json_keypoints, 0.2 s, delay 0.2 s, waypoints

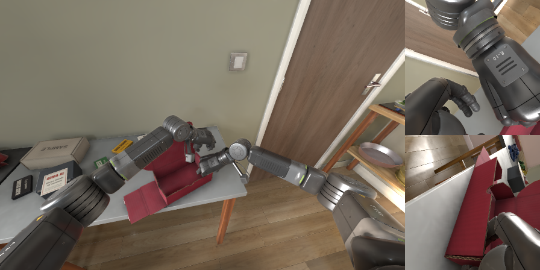R 499 -141 822, 42 5 -91, -12 99 0, 4, tips 13 31 124, 24 49 124, 6 53 123, -11 43 55, -22 42 51. L 563 -144 916, 38 -2 -93, -7 100 -5, 32, tips 15 -23 124, 24 -70 125, 7 -70 125, -10 -40 66, -21 -39 60. Base. Head -14 37. Camera 100 -23 1389, 75 -19 -64, -24 -97 1
{"right": {"points": [448.2, -146.9, 930.6, 500.1, -153.0, 821.9, 497.3, -129.0, 821.9], "thumb": [12.8, 31.3, 123.7], "index": [23.7, 48.6, 124.1], "middle": [5.9, 52.5, 122.6], "ring": [-10.6, 43.3, 55.2], "little": [-22.2, 41.9, 50.9]}, "left": {"points": [518.4, -141.9, 1027.0, 561.6, -118.3, 914.5, 565.4, -169.9, 917.1], "thumb": [15.0, -23.5, 124.2], "index": [23.8, -70.2, 125.1], "middle": [6.7, -70.4, 124.9], "ring": [-9.8, -39.8, 65.9], "little": [-21.3, -38.5, 60.1]}, "base": [0.0, 0.0, 0.000], "head": [-0.239, 0.644]}

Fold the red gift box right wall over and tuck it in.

{"right": {"points": [425.7, -135.2, 928.5, 474.3, -152.5, 819.7, 477.2, -132.7, 819.7], "thumb": [18.3, 63.2, 110.7], "index": [19.5, 35.5, 117.8], "middle": [5.2, 42.3, 117.2], "ring": [-10.7, 43.0, 56.2], "little": [-21.3, 41.5, 51.3]}, "left": {"points": [447.4, -18.0, 1038.8, 509.6, 2.5, 933.6, 509.5, -59.2, 939.7], "thumb": [15.0, -18.7, 124.2], "index": [23.7, -74.6, 125.1], "middle": [6.7, -74.8, 124.9], "ring": [-9.8, -40.3, 66.0], "little": [-21.1, -39.0, 59.8]}, "base": [0.0, 0.1, 0.000]}
